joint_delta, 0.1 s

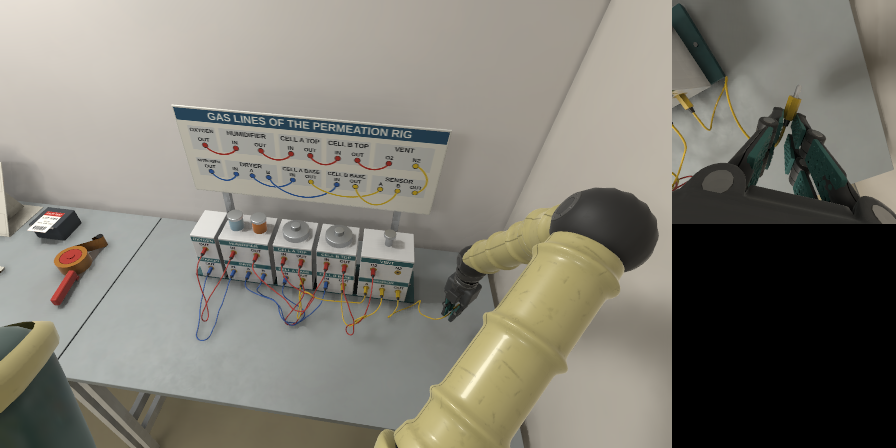R joints 136 42 -11 98 -39 -32 51, 648 -620 1000, 2 0 -100, -82 -57 -2, 13. Torso joints 818. Camera 40 -190 1945, 73 -8 -68, -8 -100 3

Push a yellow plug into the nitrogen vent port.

R522483521547456493443487
